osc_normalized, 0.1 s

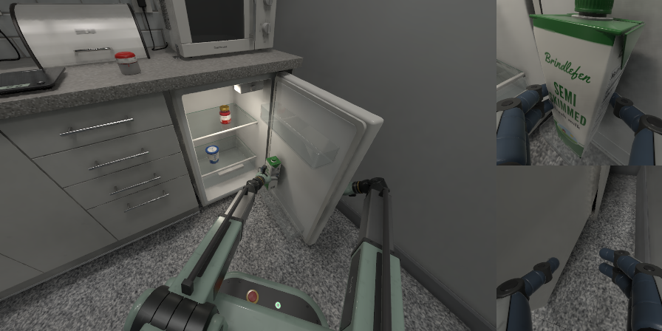R 767 -237 332, 33 64 -69, 89 -46 0, 54, tips 0 -36 146, 12 35 147, -12 35 147. L 826 90 334, 90 -26 -34, -28 -96 0, 69, tips 0 48 146, 12 -38 147, -12 -38 146. Camera 42 21 1090, 72 19 -67, 26 -97 0

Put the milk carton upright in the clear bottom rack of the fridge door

[0.000, 0.000, 0.000, 0.000, 0.000, 0.000, 0.13, 0.000, 0.000, 0.000, 0.000, 0.000, 0.000, 0.000, 0.000, 0.000, -0.007, 0.005, -0.068, -0.013, -0.004, 0.028, 0.14, 0.000, 0.000, 0.000, 0.000, 0.000, 0.000, 0.000, 0.000, 0.000]
